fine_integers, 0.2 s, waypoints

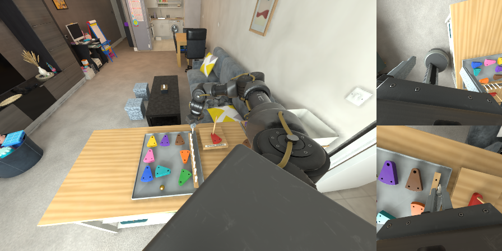R 521 -516 133, 18 -4 -98, -21 -98 0, 11. L 452 300 428, 0 0 -100, 44 -90 0, 110. Base. Head -45 45. Camera 110 -57 755, 50 -50 -71, -71 -71 0
52078,-51604,13323,30920,-3252,2803,1149,45181,29995,42845,30559,7148,-33,11000,0,0,0,-7846,7842

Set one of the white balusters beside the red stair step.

46953,-53870,17064,30503,-5537,2705,39,45036,29948,42922,30559,7146,-6,11000,-2,0,-5,-7840,7843
